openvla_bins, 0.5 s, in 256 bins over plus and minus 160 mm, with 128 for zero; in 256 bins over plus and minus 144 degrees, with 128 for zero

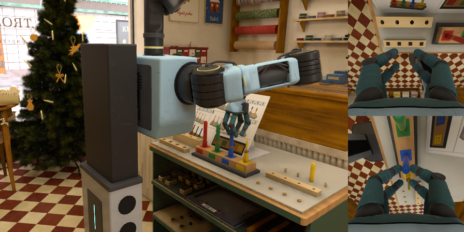R 239 63 1173, -1 97 22, 85 -11 52, 14, tips 19 -15 131, 19 15 131, -19 15 131, -19 -14 131. L 15 -33 1407, -1 98 22, 61 18 -77, 30, tips 18 23 131, 19 -23 131, -19 -23 131, -19 23 131. Base. Camera 481, 1 -97 -23

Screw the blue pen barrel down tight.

116 129 126 127 170 137 0 128 132 127 128 122 125 128 122 126 128 134 126 128 128 128 128 128 128 69 128 128 128 128 128 128 128 128 128 128 128 128 128 128 128
